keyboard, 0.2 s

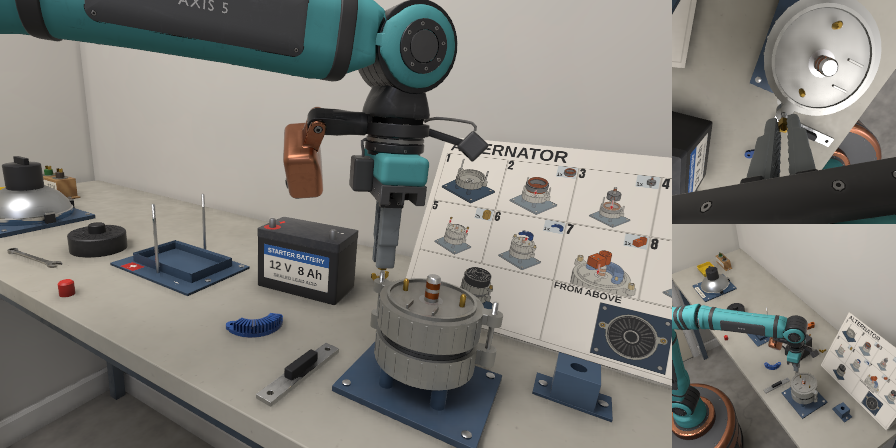R 66 172 461, -1 100 -1, 11 -1 -99, 9. Base. Camera 318, 2 29 96, 100 -5 0

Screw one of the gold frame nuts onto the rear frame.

> f6 x9
